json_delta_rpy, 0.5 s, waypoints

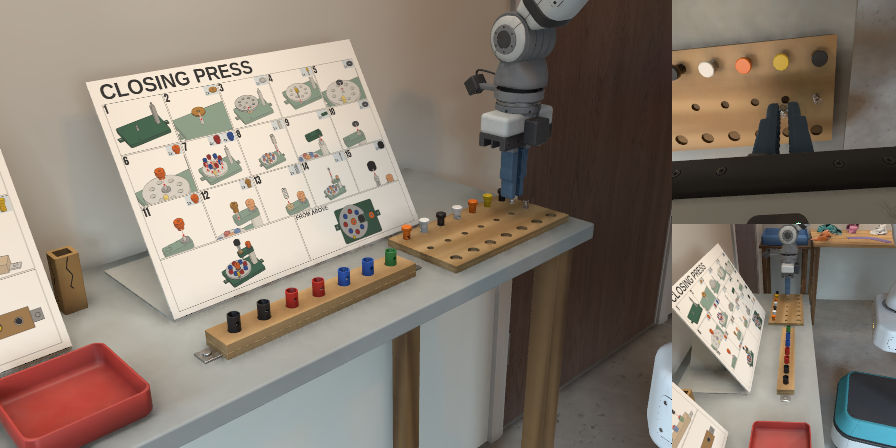R 532 71 46, 1 1 -100, 22 -98 -1, 8. Camera -276 777 424, 83 -42 -38, -46 -89 -3

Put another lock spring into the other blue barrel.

{"arm": {"position": {"x": -23.7, "y": 89.8, "z": 39.2}, "grip": 0.05}}
